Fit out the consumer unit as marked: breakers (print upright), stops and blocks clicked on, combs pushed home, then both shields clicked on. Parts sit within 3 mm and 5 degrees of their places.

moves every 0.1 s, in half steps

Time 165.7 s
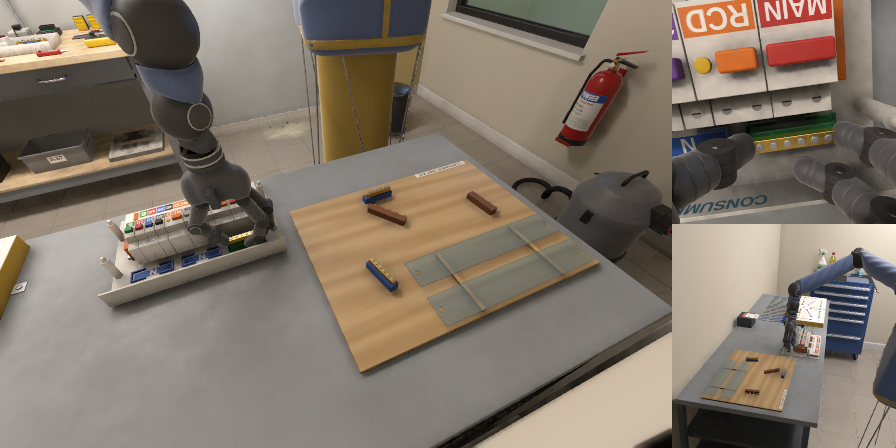C546 R449609352503600503598497519044t500467675i515546678m485519675e379471417

R504496505t500499500i500501500m500497498
R502494504t500499500i500502500m500498499
Rt500498499i500504500m500501499
Rt500497500i500504500m500504500
Rt500486501i500512500m500524503
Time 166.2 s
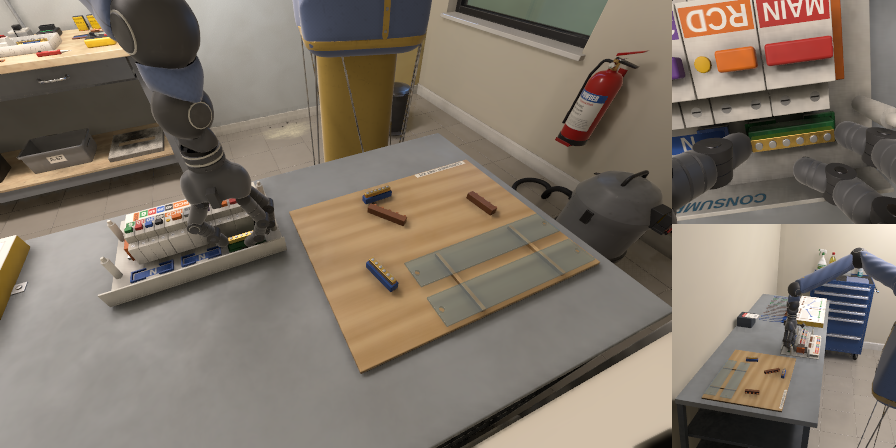C546 R449609352503600502598497519049t500463675i515549678m485519673e378470418

Rt500484501i500509500m500527504
R502494504t500489501i500504500m500524504
R502480504i500497500m500513502
R502460501i500494500
R502436501i500493500m500503500e496468509
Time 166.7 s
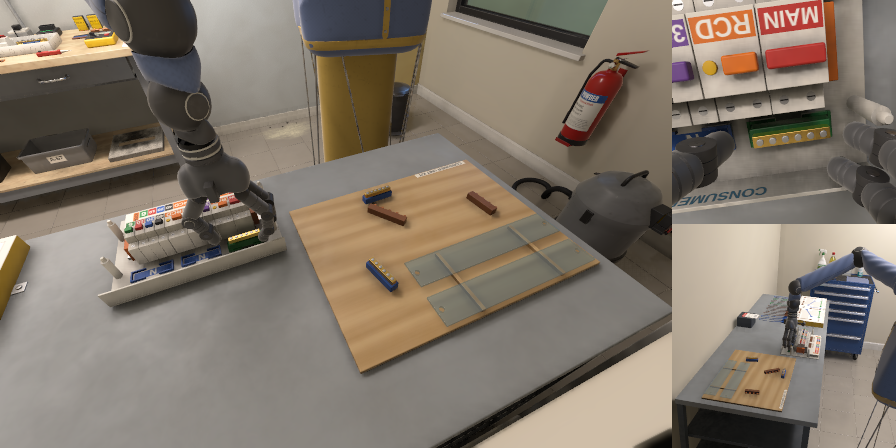C546 R449605352503600502598497519079t500450676i515554678m485547678e377468419

R507422504
R529414515
R556420528i500498500
R584448540501498503500e534470482
R603480548e548484468
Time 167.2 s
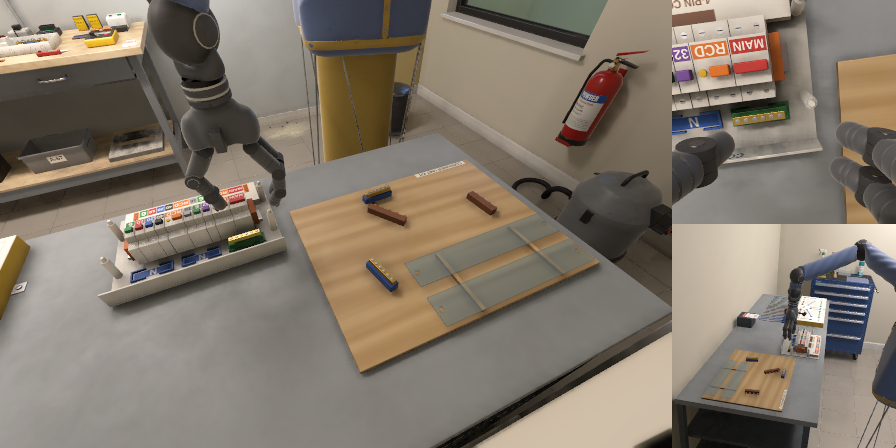C546 R460586357503600502598497519077t500450676i515549678m485549678e380458420

R611496551499498502500e555498462
R612500552e557502462
R611500553500498500500e563500460
R610496552500496500500
R611496551500496500500
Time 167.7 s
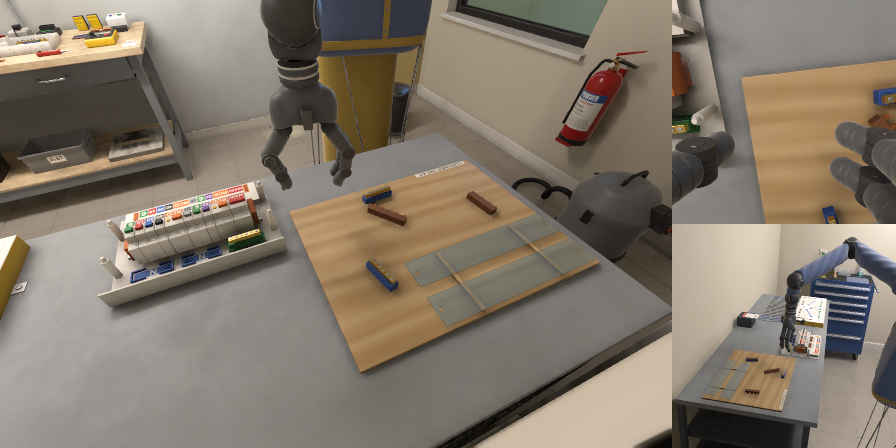C546 R489586371501600501598499521077t500450676i515549678m485549678e397456409

R610498552500498500500e577504461
R610500552500498500500e583502462
R608502551e585508463
R590516542500498500500e575516468
R566528530e558526474
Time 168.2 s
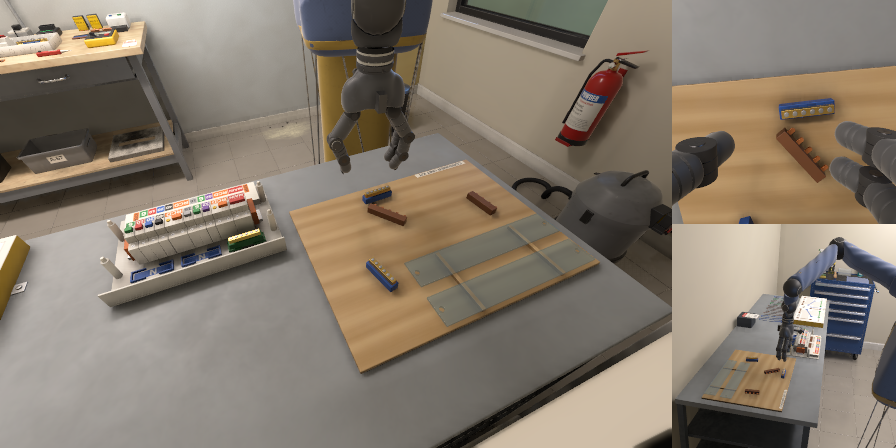C546 R517587383500600500597500523077t500450676i515549678m485549678e420456399

R535536519
R513532509
R505518503498500499500
R503504502
hold
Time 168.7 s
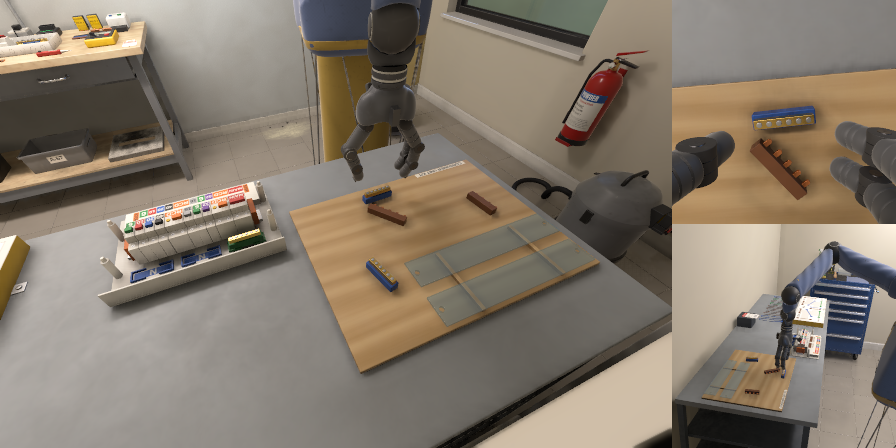C546 R522594386500600500597500523077t500450676i515549678m485549678e425461396

hold
R502510501t500503500i500498500m500498500
R501524498t500511499i500492499m500492499
R501534498t500504500i500497500m500497500
R503538499t500512499i500490499m500490499
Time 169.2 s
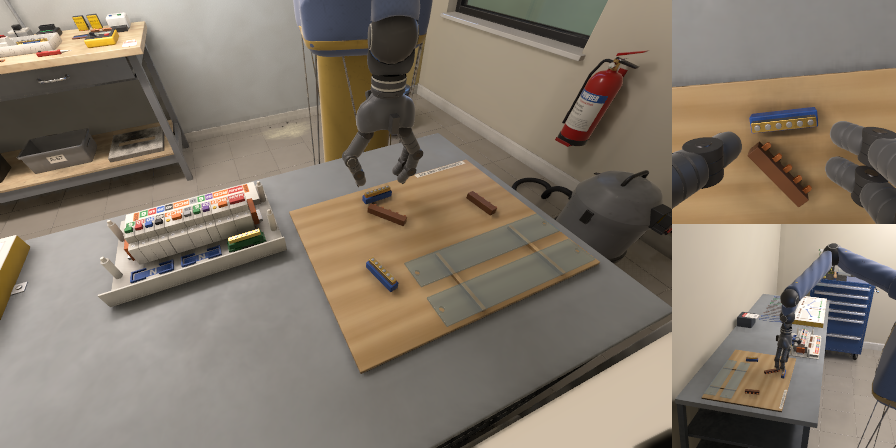C546 R522599385500600500597500523065t500457676i515544678m485544678e425465395

R503538502t500496501i500502501m500502501
R503532502i500502500e506522494
R502526501
R502518501m500502500
R501510503
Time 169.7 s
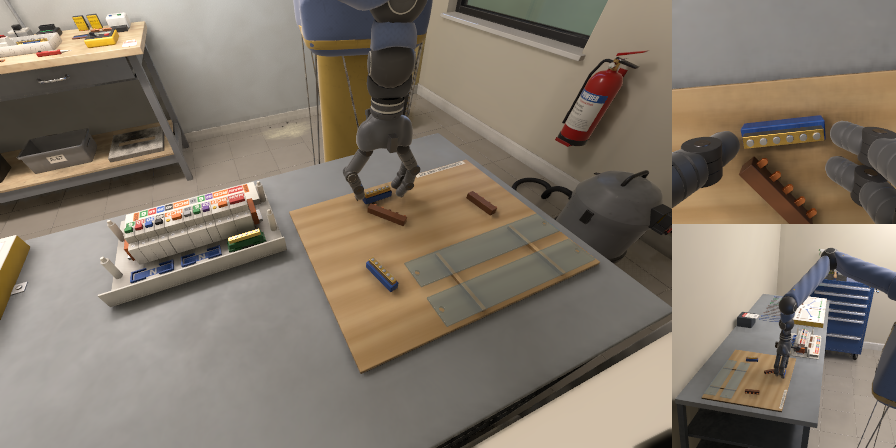C546 R522608385500600500597500523070t500453677i515546678m485545678e427470394

hold
hold
hold
Rt500509500i500492500m500491500
Rt500504500i500498500m500497500
Rt500515497i500489498m500489498
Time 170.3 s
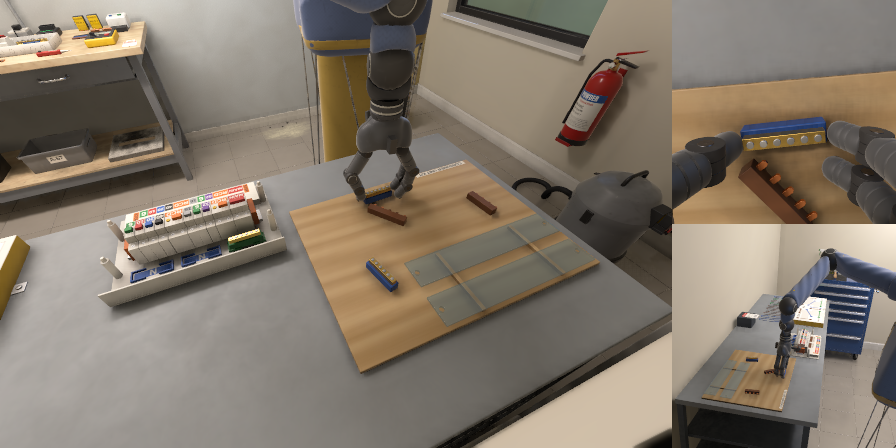C546 R522608385500600500597500523061t500458677i515542678m485541678e427471394

Rt500501500i500499500m500495500
Ri500500501m500495500
Rt500507499i500494500m500496500
Rt500522494i500483497m500487497
Rt500535488i500473493m500478493
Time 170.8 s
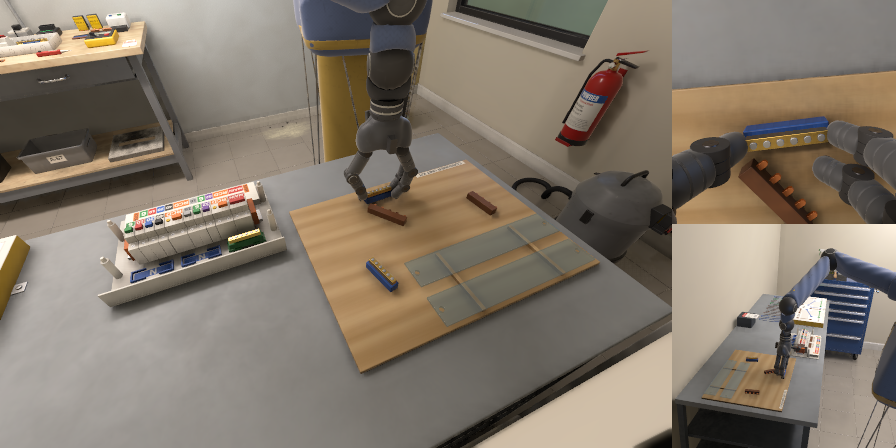C546 R522608385500600500597500523053t500462676i515542678m485533677e427471394

Ri500471492m500479493
Rt500528491i500467492m500487496
Rt500520495i500470495m500498501
Rt500514497i500474496m500506503
Rt500509498i500477497m500510504
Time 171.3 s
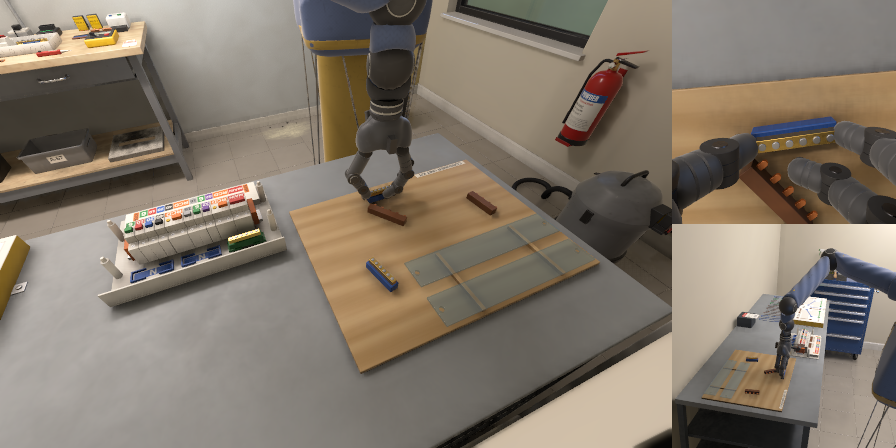C546 R522608385500600500597500523041t500468675i515547678m485515673e427471394

R503488502t500515496i500469494m500504502
R503470502t500518494i500468493m500499499
R501448503t500521494i500467493m500495498
R501426503m500495498e489452512
R489410498e478440519
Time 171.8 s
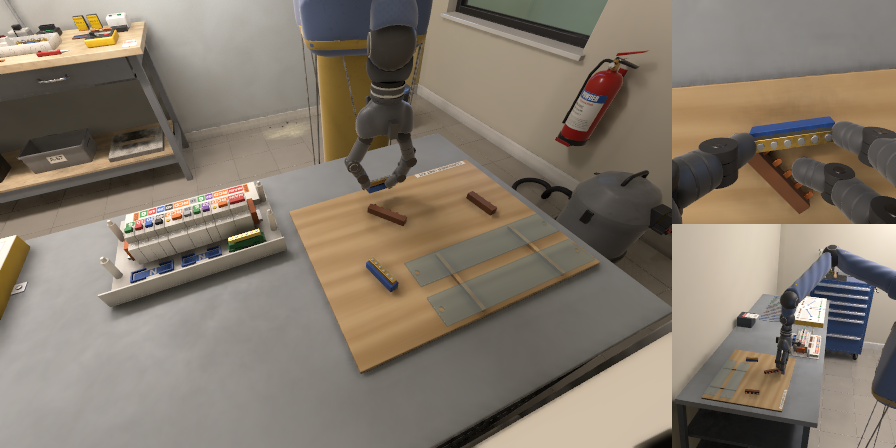C546 R522598385500600500597500523042t500467676i515546678m485517673e425464395

R469402489502500501500m500499500e458440527
R439422473504500501500e437456532
R408460457507500500500e423478535
R391488451509502501500
R385498449509502501500
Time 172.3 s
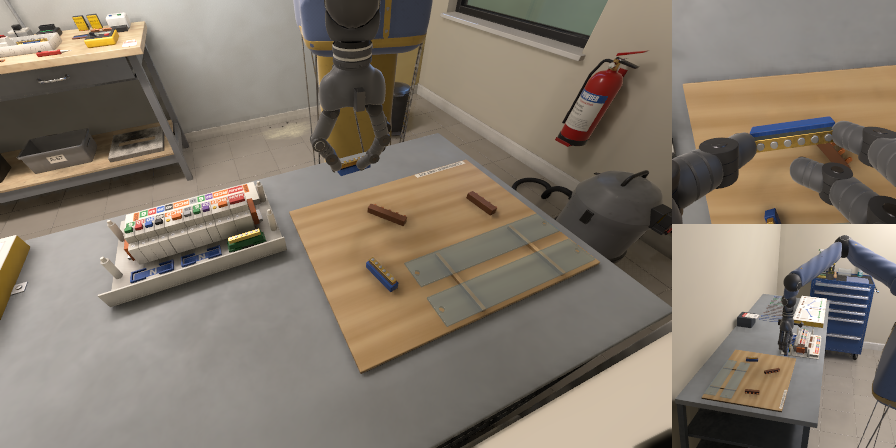C546 R503583376500600504597499523041t500467676i515546678m485516673e408454404

R389498449508500503500
R391498451509500504500e446502526
R391496451509502504500e454500525
R389496449508502503500e460502524
R388498451508502503500e464504521
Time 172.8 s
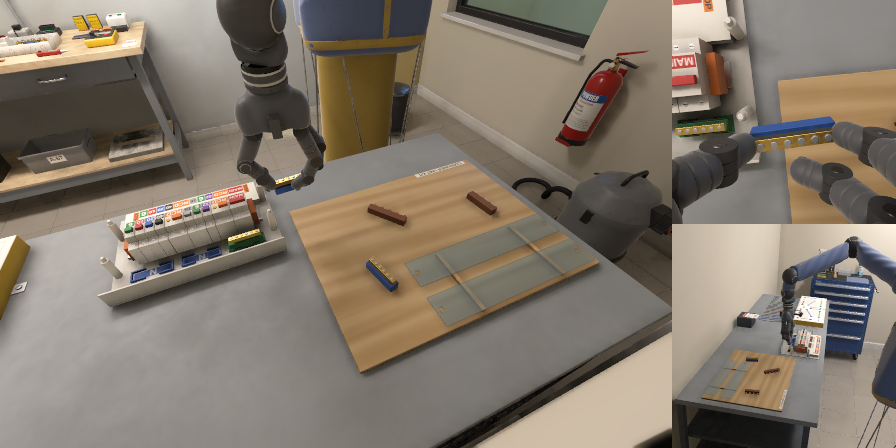C546 R472583362500599513598497522041t500467676i515546678m485516673e392455412

R387496450509502504500e477504513
R389496449509500504500e484504509
R391498451508500503500e488504507
R391502451506502502500e494508501
R391508451506502502500e502514494
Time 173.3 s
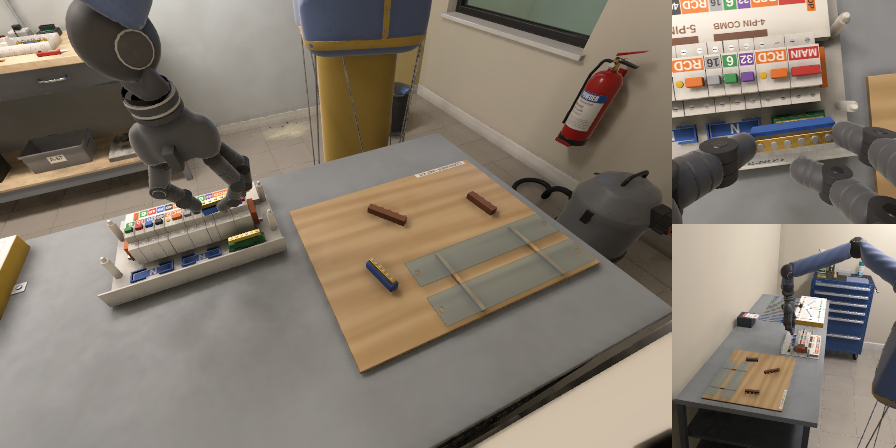C546 R441583349499598521598496521041t500467676i515546678m485516673e386455416

R410526461505500503500e509526487
R447550479e512536482
R480560491
R497550498
R503530502
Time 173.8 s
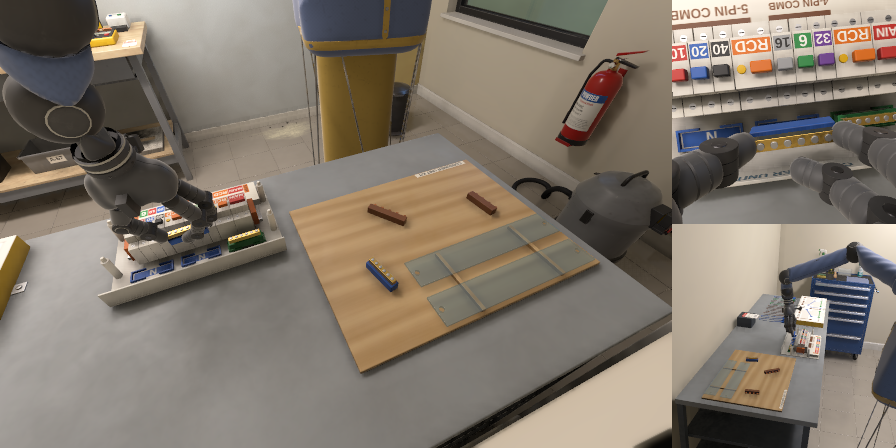C546 R427595342499597524598496520041t500467676i515546678m485516673e388462413

hold
R502498504
hold
hold
R503512502501504498500
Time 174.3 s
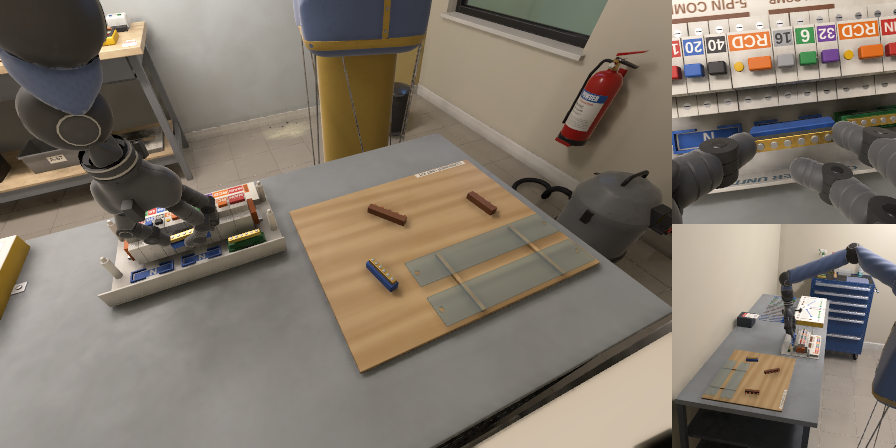C546 R427597343498597523598497521041t500467676i515546678m485516673e387463413

R503528502501506498500
R503536502
R502532501
R502526501
R503516502
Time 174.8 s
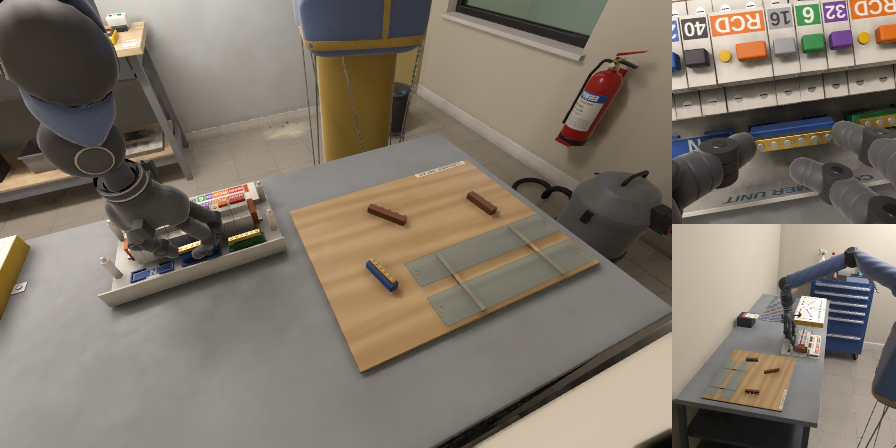C546 R427606342500597524598496518041t500467676i515546678m485516673e388470411

R503508502
R501504503
R500500500
R501498498
R501496498498500499500
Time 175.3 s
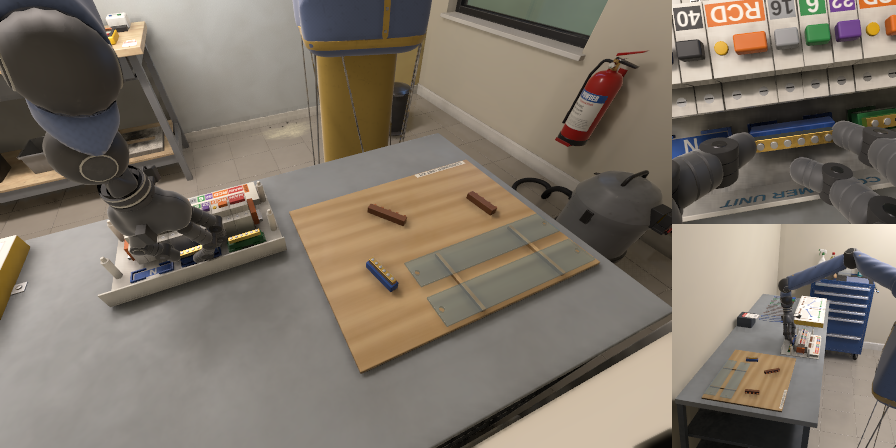C546 R427608342500597524598496518041t500467676i515546678m485516673e388471411

R500496500494500498500
R498498506485500497500
R499498512476500496500
R500498514472500495500e421522556
R499498512473500497500e427526554
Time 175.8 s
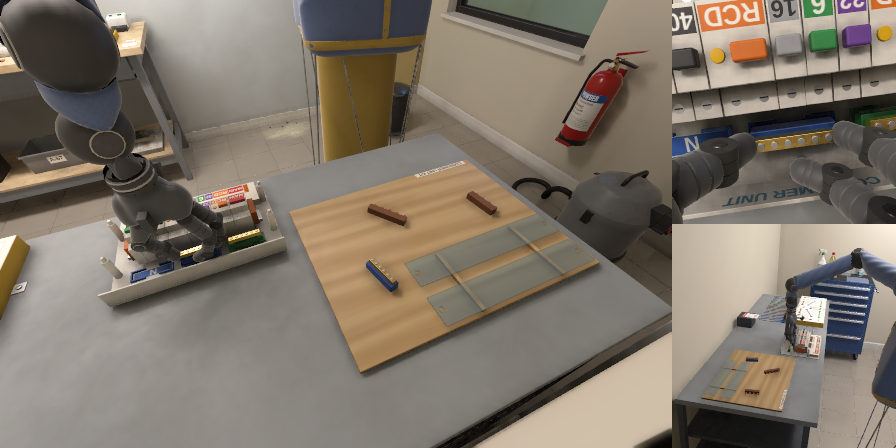C546 R427608343502600509598496519041t500468676i515546679m485516673e376472420

R502498508482500498500
R504500505
R503502502
R503504502
R501512503
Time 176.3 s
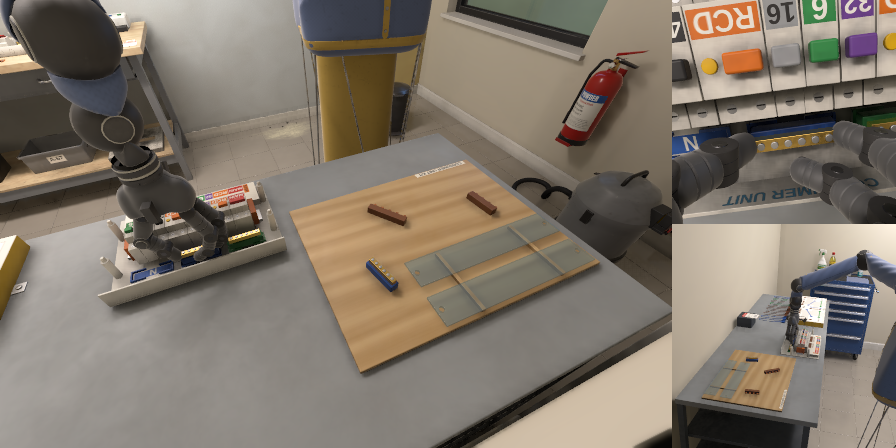C546 R427609343503600501598497519041t500468676i515546678m485516673e370474424

R501520503
R501526503t500522492i500470494
R501530503
R502528504
hold
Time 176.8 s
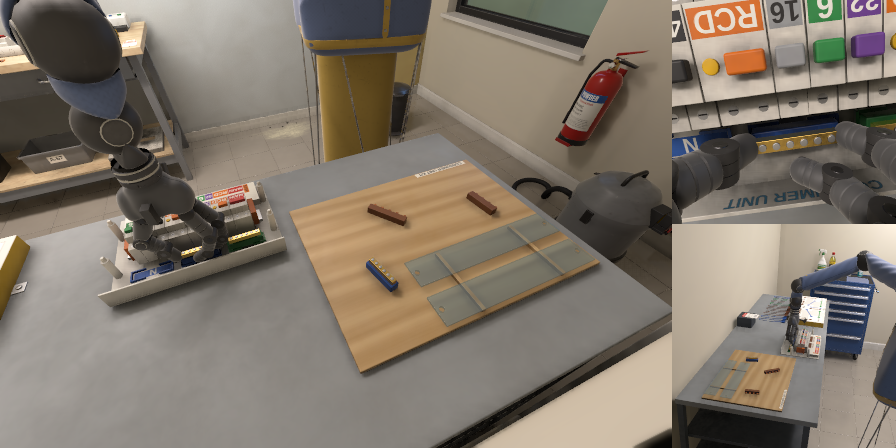C546 R427610343503600501598496519040t500469675i515548678m485516673e370475424

hold
R504510505t500511498i500484499
R504494505t500500501i500499500
R504494505t500499500i500501500m500502500
R504494505t500498499i500503500m500503500
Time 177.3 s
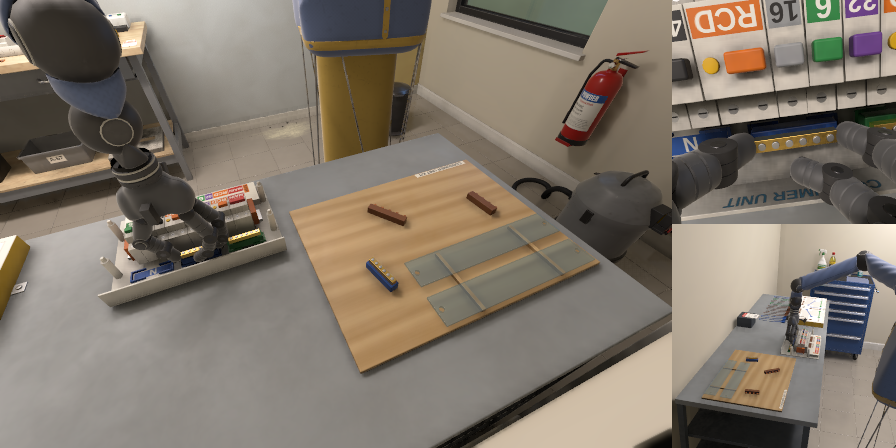C546 R427609343503600501598497519044t500467675i515549678m485516673e370474424

Rt500497499i500503500m500505500
Rt500490500i500508500m500515502
Rt500483501i500510500m500526504
R502494501i500506500m500525504
R502480501t500491501i500502500m500518503
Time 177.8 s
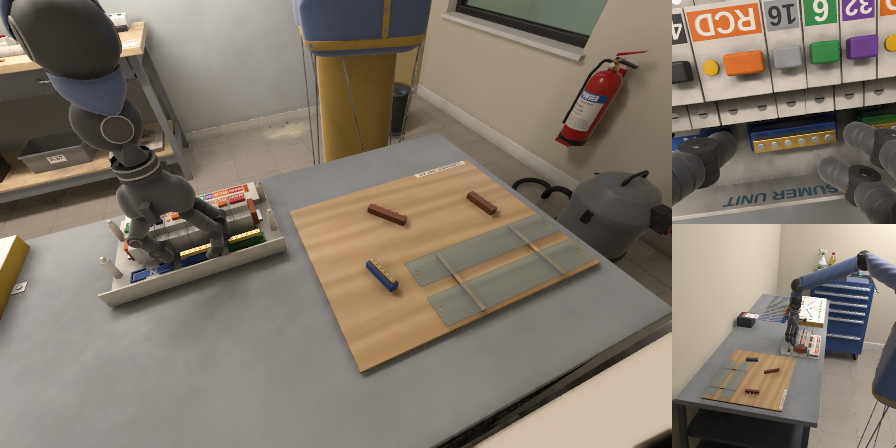C546 R427608344503600501598497519076t500450676i515556678m485542677e370474425

R503460502t500498501i500502500m500509501
R502436504i500499500m500505500e497470508
R507420504500498500500i500497500m500503500e499460509
R533412498500488500500i500495500e515458496
R565418493500472500500i500493500e537460477
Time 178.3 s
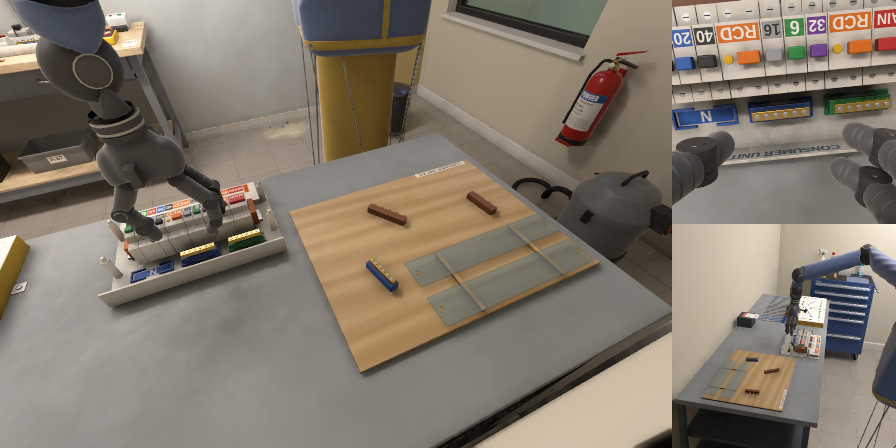C546 R432590343504600500597496525079t500450677i515554678m485548678e369465427

R596450490502456501500e561468457
R615482486502444501500i500496500e578482442
R622496484499436502500e585486439
R621498485497430501500e586486444
R618498490498426499500e588486448
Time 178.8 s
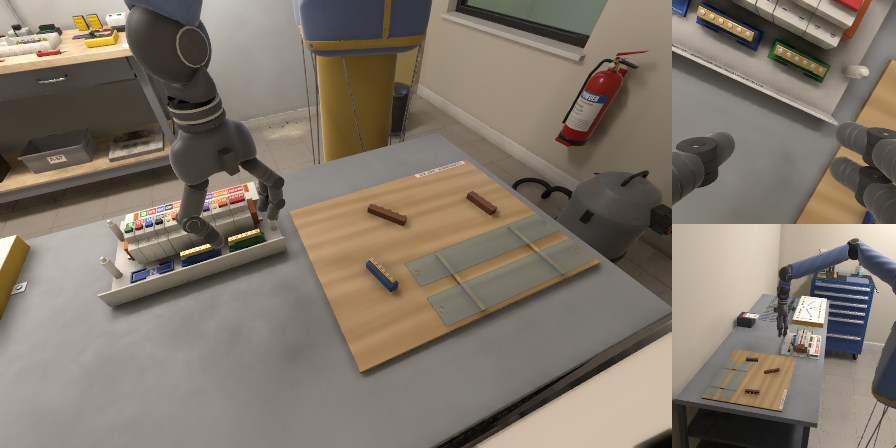C546 R462586339502600502567497574077t500450677i515549678m485549678e389457413

R615496491498426499500e590486452
R617494487497426501500e596486454
R617496487497426501500e602488456
R617498487497426501500e605488460
R620498487497426501500e608486465
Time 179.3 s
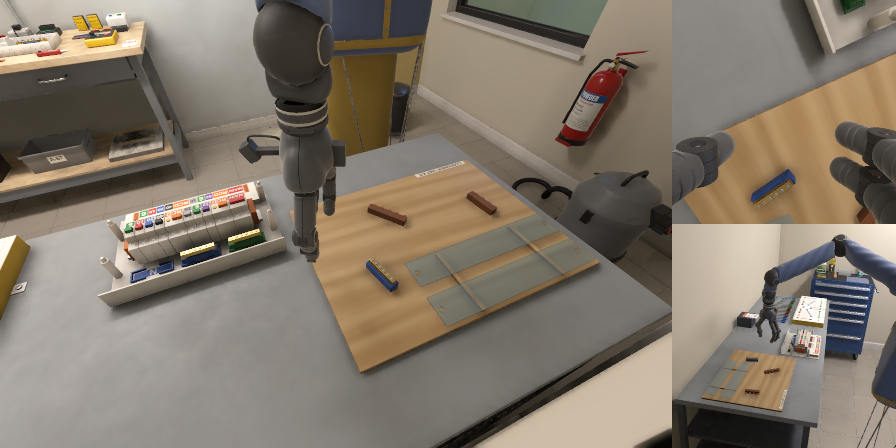C546 R493586335500600501504499600077t500450677i515549678m485549678e416452401

R622498488497432501500
R619500489497440501500
R598514491498454499500
R572528493498468499500
R538534497498482499500
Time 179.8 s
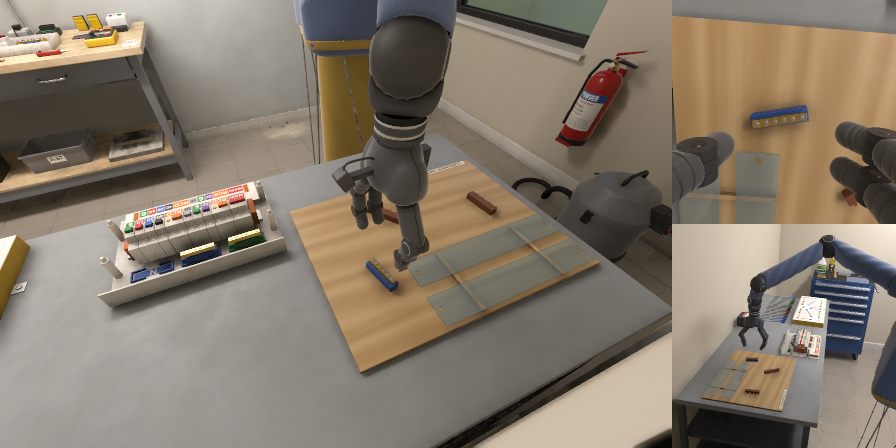C546 R519590332500600501460499592077t500450677i515549678m485549678e442452395

R517532500498492499500
R506518502
hold
hold
hold
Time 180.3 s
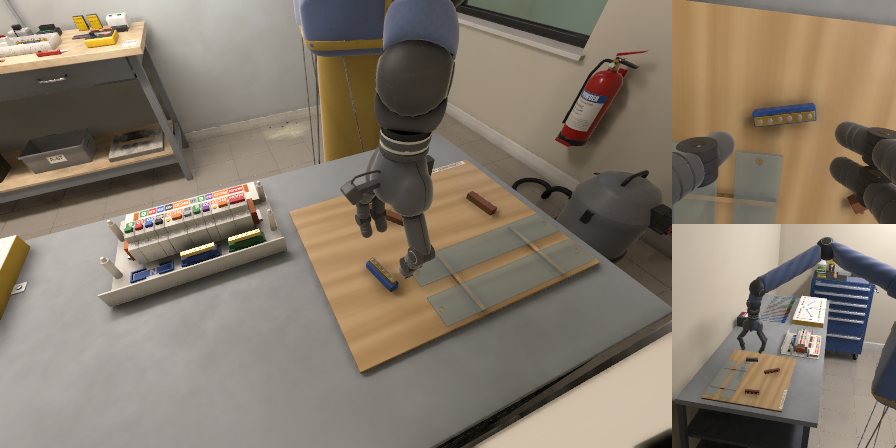C546 R520594332500600500458500591077t500450677i515549678m485549678e444455393

hold
hold
R499498502
hold
R501498503
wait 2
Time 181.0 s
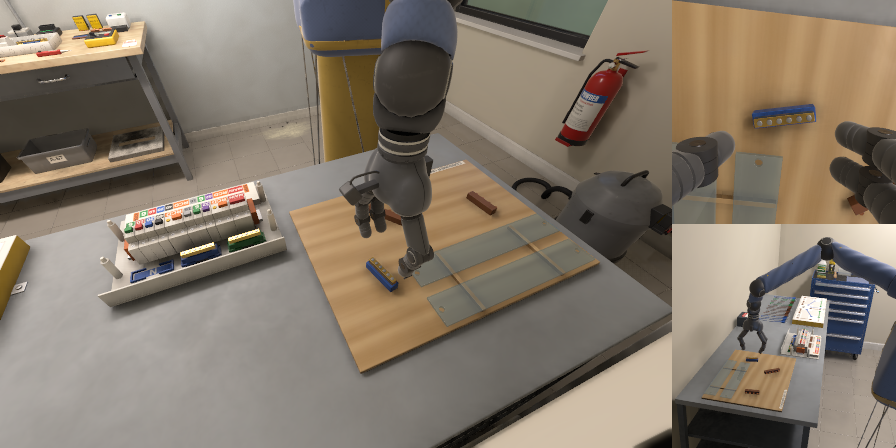C546 R519594331500600500458500591077t500450677i515549678m485549678e444455393

R501510503t500503500i500498500m500498500
R501522503t500510499i500492500m500492500e504534491
R503534502t500504500i500497500m500497500e501550488
R502538501t500512498i500490499m500490499e501552488
R502538504t500496500i500501500m500502500
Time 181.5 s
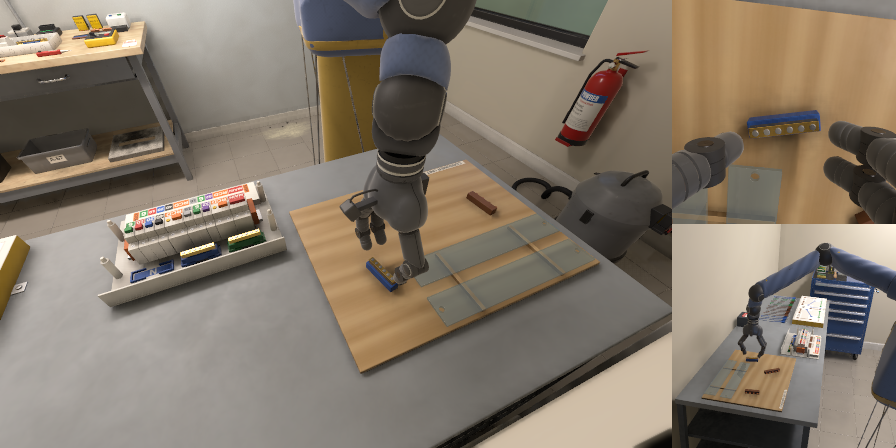C546 R519602331500600500458500591061t500459676i515542678m485542678e443462392

R502532504i500502500
R502526504499500502500t500493501
R503518502
R502508501
hold
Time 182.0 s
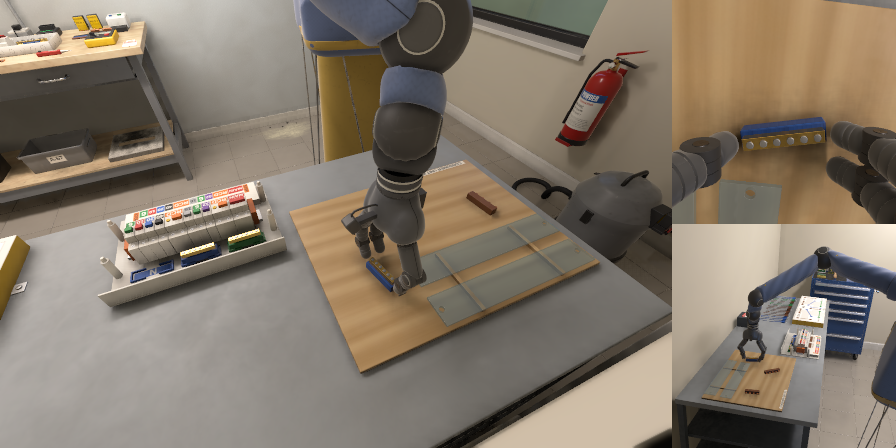C546 R519608332500600500458500591071t500453676i515545678m485546678e444467391

hold
hold
R503496502
hold
R505496503
hold
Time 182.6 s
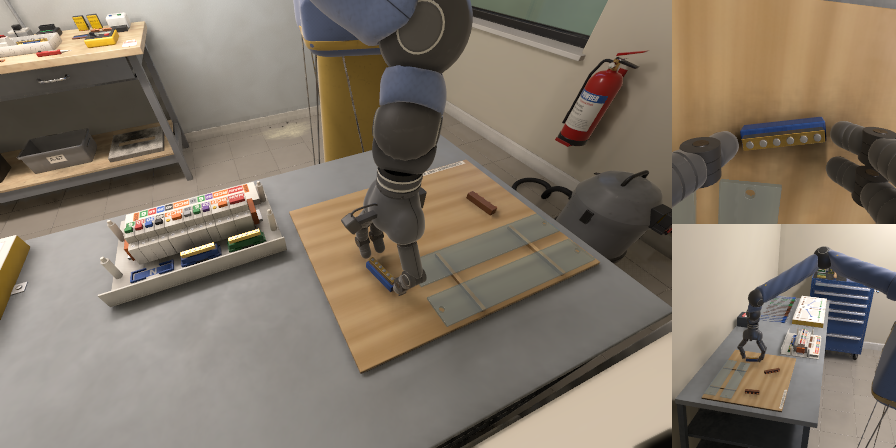C546 R520608332500600500458500591071t500453676i515545678m485546678e444467391

R503496502
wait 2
Rt500504500i500496500m500496500
Rt500511500i500489500m500489500
Rt500509499i500494500m500494500
Rt500502500i500498500m500498500
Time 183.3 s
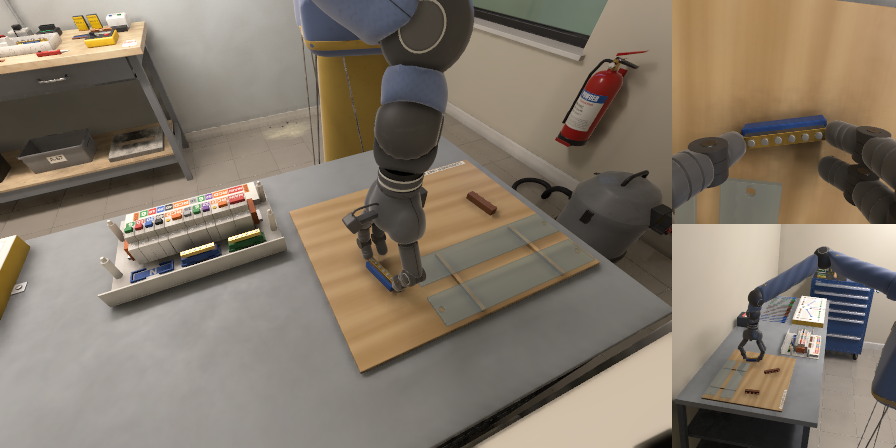C546 R520608332500600500458500591058t500459677i515541678m485538678e444467391

Rt500503500i500498500m500498500
Rt500516497i500486498m500488498
Rt500530491i500476494m500477494
Rt500535487i500470492m500474492
Rt500529490i500470492m500484495
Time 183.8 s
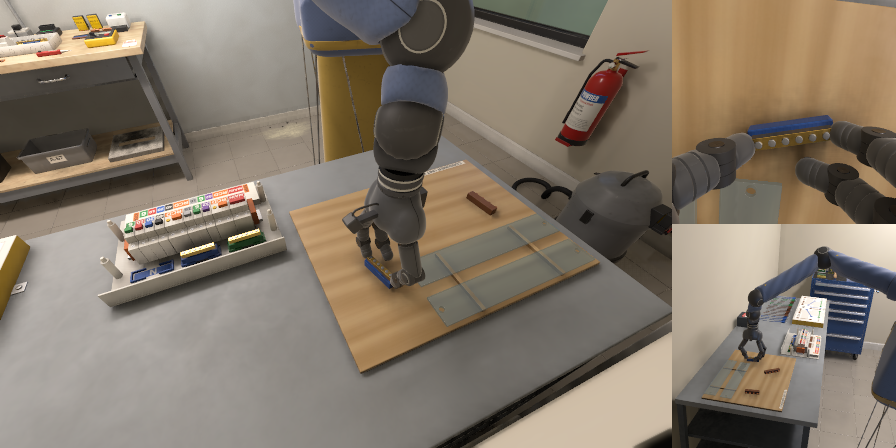C546 R520608332500600500458500591041t500467675i515545678m485517672e444467391

Rt500523493i500469493m500494499
Rt500516496i500472495m500504503
Rt500511498i500475496m500508504
Rt500508499i500478497m500510504
Rt500506499i500481497m500509502
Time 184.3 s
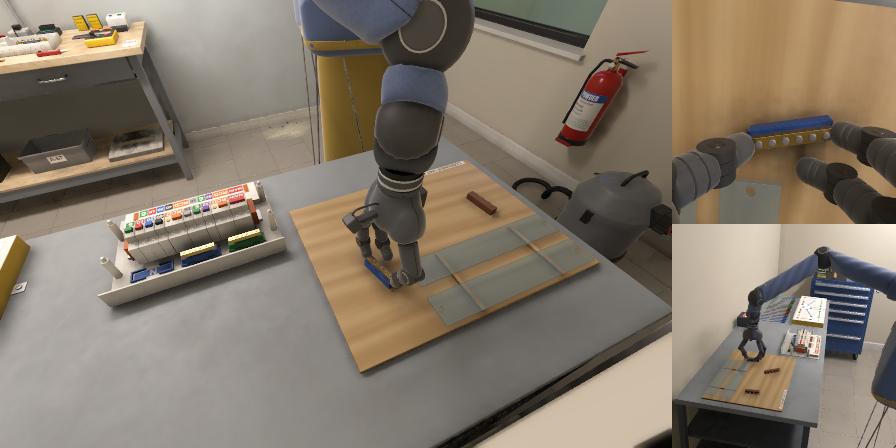C546 R520608332500600500458500591046t500465676i515545679m485522675e444467391

Rt500505499i500483498m500507502
R502498501t500505499i500485498m500506501
Ri500484498m500503501
R501500503t500509498i500481497m500500499
Rt500512497i500481496m500498499
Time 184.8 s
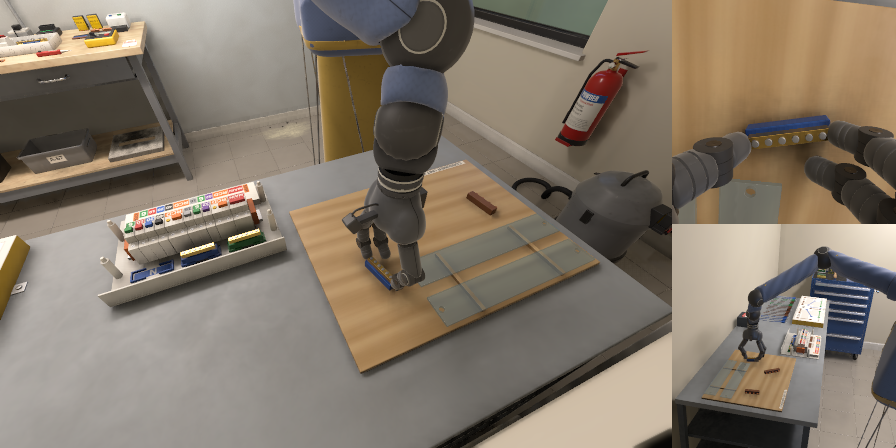C546 R520608332500600500458500591049t500463676i515542678m485526676e444467391

Rm500497499
R502498501t500513497i500481497
R502488501t500520495i500476495m500493499
R502472501t500524493i500473494m500491498
R501448503t500524493i500472494
R501426503i500470493m500494498
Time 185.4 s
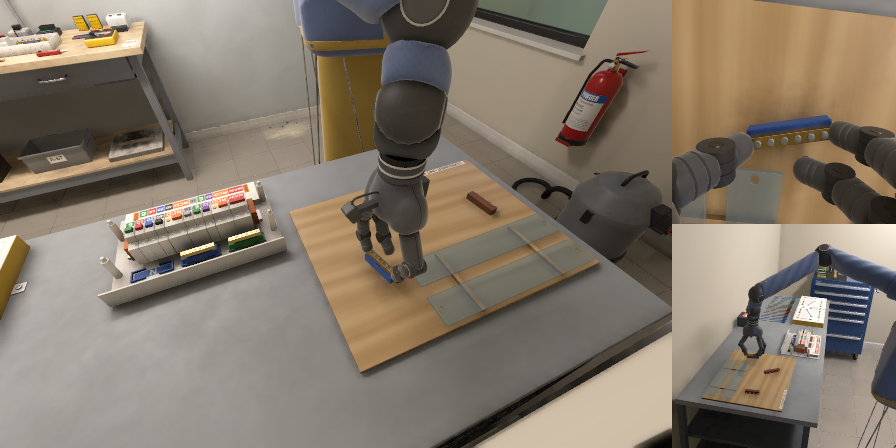C546 R520601331500600500458500591043t500465676i515544679m485518674e443464392

R489412505500504500500e487450513
R471402504503510499500e473444518
R438420502504522501500
R406458504506534502500
R387488503506544502500
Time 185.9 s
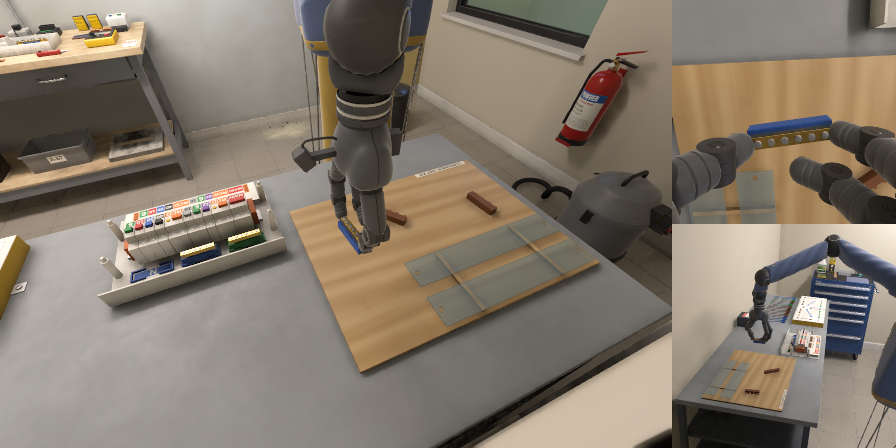C546 R503583332500600502477498597042t500465676i515544679m485516673e431452397

R380496503508552503500
R381498504508556506500e430516518
R384498504508560506500e434518518
R384496504507562507500e436520520
R381496504509564508500e441522520
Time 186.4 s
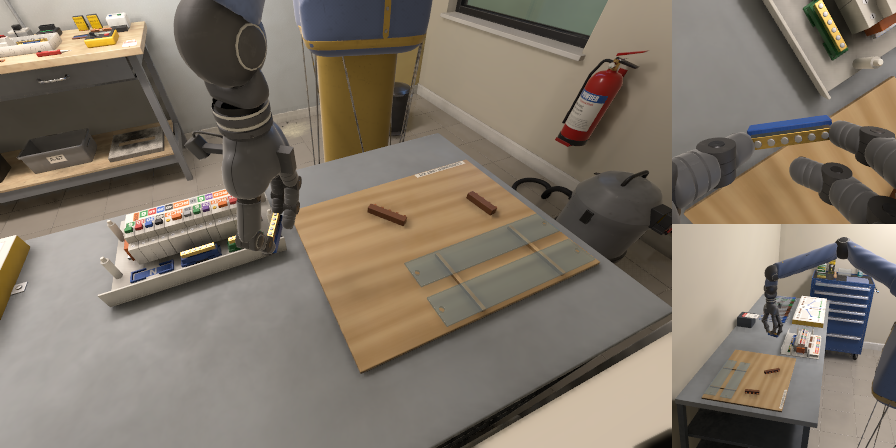C546 R471583333499600510532491594042t500465676i515544679m485515673e409456403

R380496503508566510500e446522519
R380498503508566510500e452522518
R382498503508564510500e457522517
R384498504507562512500e473500515
R384496504505558513500e482490512
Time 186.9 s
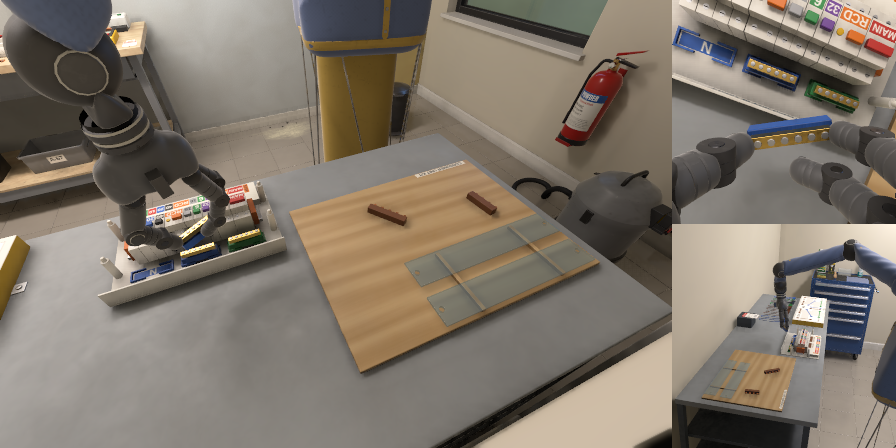C546 R438583333499598518580491559042t500465676i515544679m485515673e394458410

R384492504505554513500
R384500504507548512500
R384512504505542511500
R408530503503532509500
R445552504503520507500i500468492e502540489
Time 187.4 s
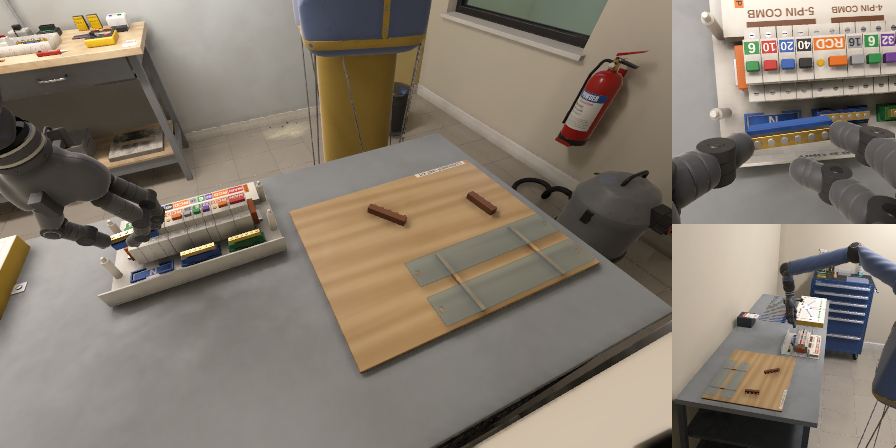C546 R409588334498597523597496523042t500465676i515544679m485515673e386463414

R479556503501510506500
R496544502
R502526504
R502510504
hold
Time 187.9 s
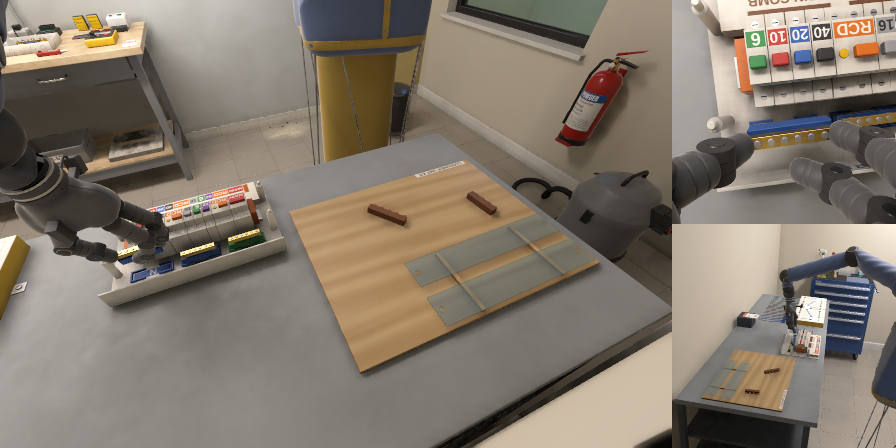C546 R407597334497597523598498520042t500465676i515544679m485515673e386468413

hold
hold
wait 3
R503494502
hold
hold
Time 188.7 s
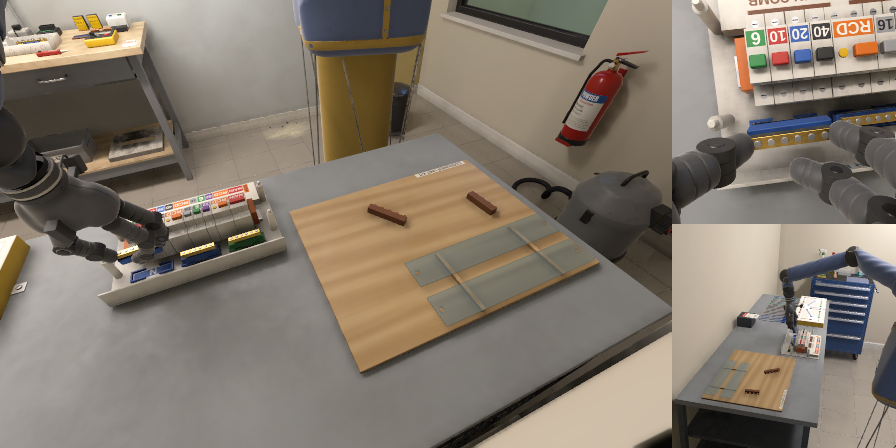C546 R408597334497597523598498520042t500465676i515544679m485515673e386468413

hold
R499512502504502498500
R498528499508504496500
R498538499
R502536501
